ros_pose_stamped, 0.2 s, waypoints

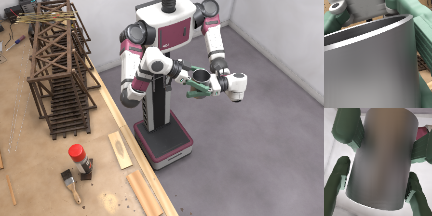R 463 -83 477, 37 78 -50, -90 43 0, 83. L 444 -133 439, -35 -94 1, -94 35 0, 54. Camera 989 -559 1216, -52 29 -80, 49 87 0
right_pose: {position: {x: 0.4629, y: -0.0828, z: 0.4773}, orientation: {x: -0.464, y: 0.730, z: 0.267, w: 0.424}}
right_gripper: {position: 0.0830}
left_pose: {position: {x: 0.4443, y: -0.1329, z: 0.4388}, orientation: {x: 0.403, y: -0.579, z: 0.406, w: 0.581}}
left_gripper: {position: 0.0539}

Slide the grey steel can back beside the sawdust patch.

right_pose: {position: {x: 0.4631, y: -0.0829, z: 0.4778}, orientation: {x: -0.464, y: 0.730, z: 0.267, w: 0.425}}
right_gripper: {position: 0.0473}
left_pose: {position: {x: 0.4440, y: -0.1327, z: 0.4392}, orientation: {x: 0.403, y: -0.580, z: 0.406, w: 0.580}}
left_gripper: {position: 0.0447}
